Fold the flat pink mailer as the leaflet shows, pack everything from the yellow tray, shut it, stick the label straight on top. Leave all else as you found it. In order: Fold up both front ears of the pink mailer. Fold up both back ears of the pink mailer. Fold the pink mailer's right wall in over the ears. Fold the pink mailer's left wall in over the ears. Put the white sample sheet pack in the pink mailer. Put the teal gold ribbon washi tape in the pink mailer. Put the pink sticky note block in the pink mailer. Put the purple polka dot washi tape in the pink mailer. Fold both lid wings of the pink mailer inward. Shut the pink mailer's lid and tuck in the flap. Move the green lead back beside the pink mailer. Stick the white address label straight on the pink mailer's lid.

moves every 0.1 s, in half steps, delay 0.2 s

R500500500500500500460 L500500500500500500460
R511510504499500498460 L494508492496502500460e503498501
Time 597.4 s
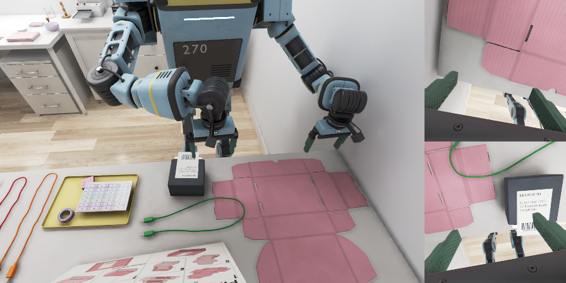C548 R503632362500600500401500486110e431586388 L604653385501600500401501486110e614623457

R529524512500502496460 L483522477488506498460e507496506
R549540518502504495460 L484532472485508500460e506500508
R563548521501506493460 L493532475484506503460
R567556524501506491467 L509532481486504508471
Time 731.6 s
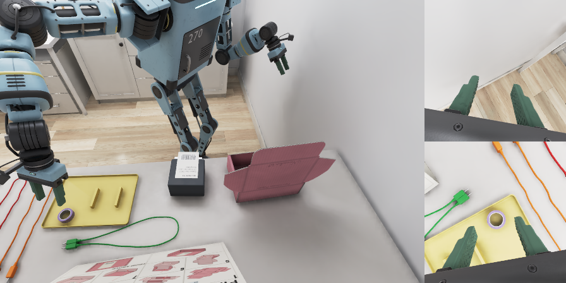C548 R385647330489594468403498525059e377554411 L600646512551579465443500418050e524650568

hold
R502522499507500497500
R502546499513500494500
R503566497517500493500
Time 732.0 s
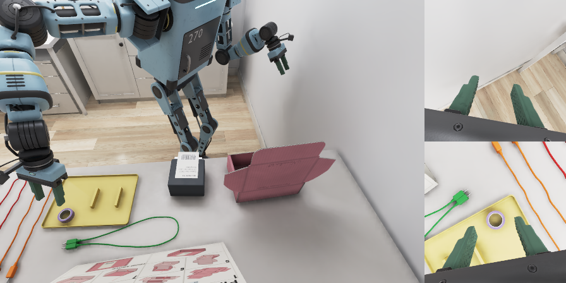C548 R385648330489594468403498525059e377555410 L600646512551579465443500418050e524650568

R501572497518502492500
R502564499515500494500
R502550499509500496500
R500540500
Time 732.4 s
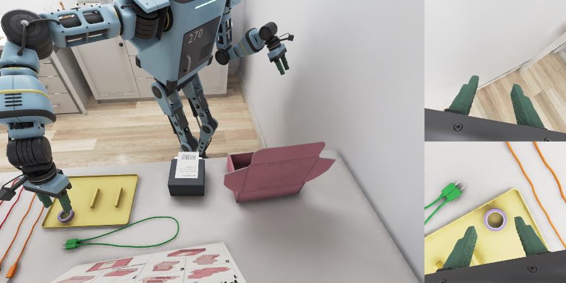C548 R385662329495598480403500525059e383563401 L600646512551579465443500418050e524650568

R500534500502500499500
R500520500
hold
hold
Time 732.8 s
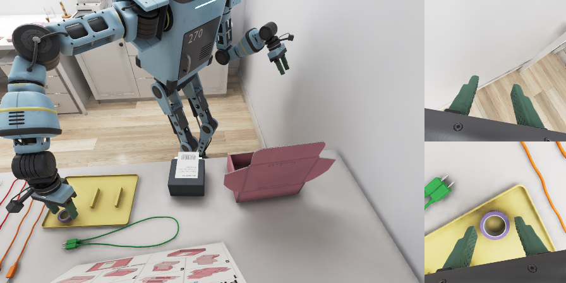C548 R385670329496599484403500525059e387567397 L600646512551579465443500418050e524650568

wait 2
R500502500500500500481
hold
R500500500
hold
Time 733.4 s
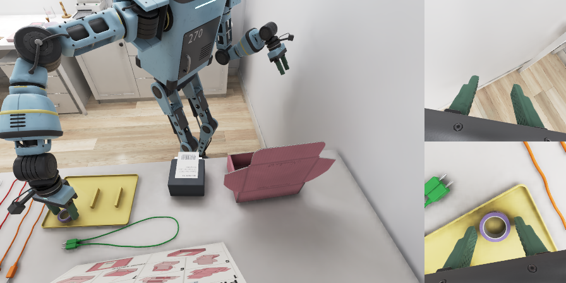C548 R385670329496599483403500525045e387567397 L600646512551579465443500418050e524650568

R500486500
R500464500498500501495
R500442500493500503500
R501426502485500506500e461460545
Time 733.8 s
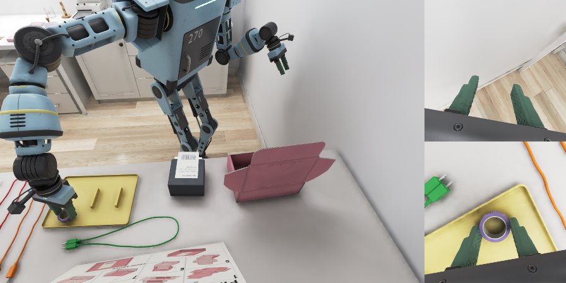C548 R385668329496599483403500525044e385565399 L600646512551579465443500418050e524650568

R505424502480500509500e463458546
R514432503482500508500
R528450505485498504500
R545468509490496502500
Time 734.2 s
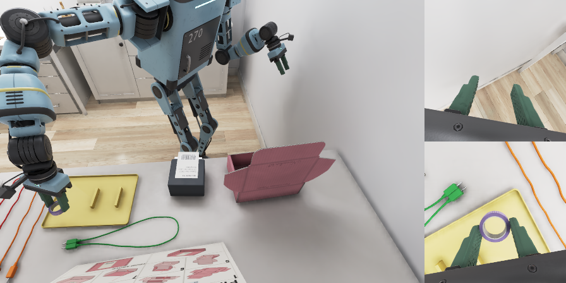C548 R386653330491596472403498525044e378556408 L599646512551579465443500418050e524650568

R564482516494494501500
R583492521497494497500
R601494527498492494500
R617496528498490494500
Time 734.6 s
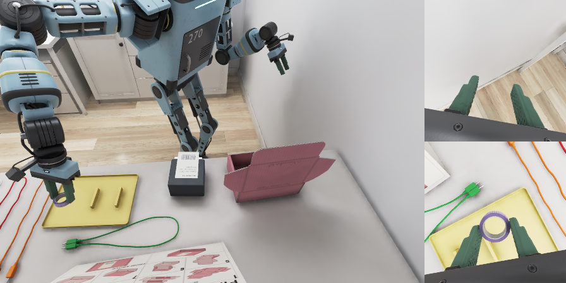C548 R397646332490593465402498522044e377552410 L600646512551579465443500418050e524650568

R623496532498490496500e510516483
R624496532498490494500
R624494530498490494500
R623494532498490494500
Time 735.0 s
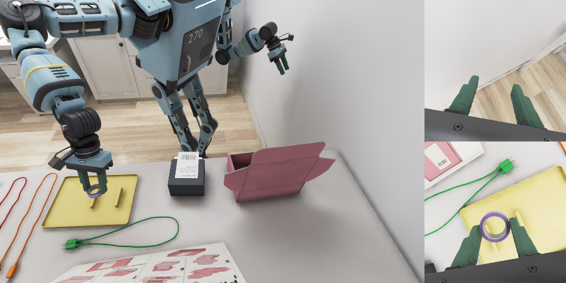C548 R422645339496593463401502515044e380554407 L600646512551579465443500418050e524650568

R625496533498490494500
R624496532498490494500
R624494532498490494500
R624494532498490494500
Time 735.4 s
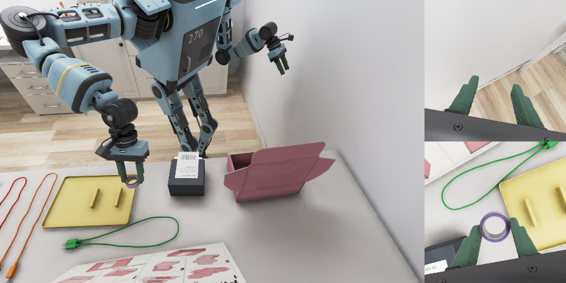C548 R448644347502592461400506508044e387560398 L600646512551579465443500418050e524650568

R624494532498490496500
R623494532498490496500
R623496532498488496500
R624498532500486496500
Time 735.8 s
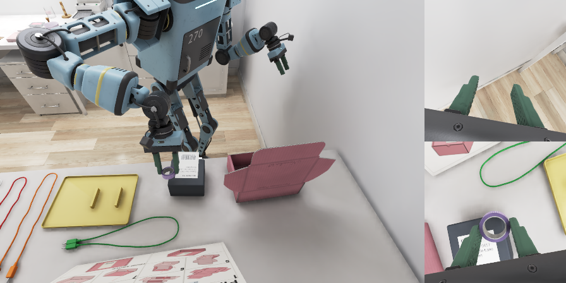C548 R475643354508591460400509500044e401570388 L600646512551579465443500418050e524650568

R624498532501484497500e597538463
R624498530502484499500e601530468
R624498530503482501500
R624502532505478502500
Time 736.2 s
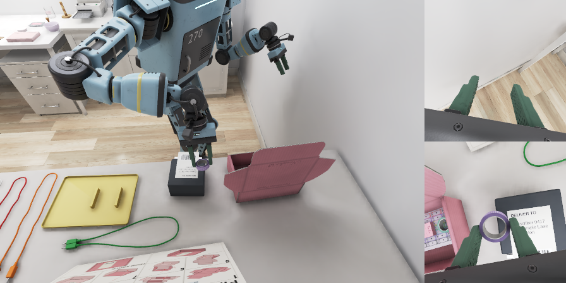C548 R502642361514591461401511490044e421578380 L600646512551579465443500418050e524650568

R619500530505478502500
R609500527505480502500
R595500523504484500500
R572500517504486500500
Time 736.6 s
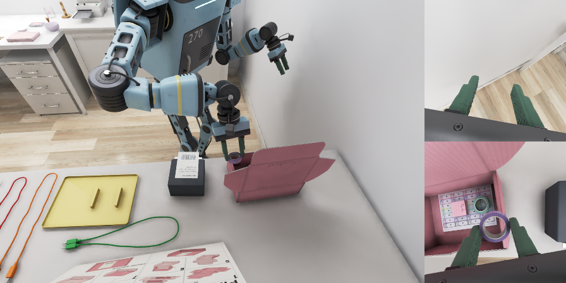C548 R528642368518593467404510475044e444584378 L600646512551579465443500418050e524650568

R546500511
R519500505500496500500
Re504492498
hold
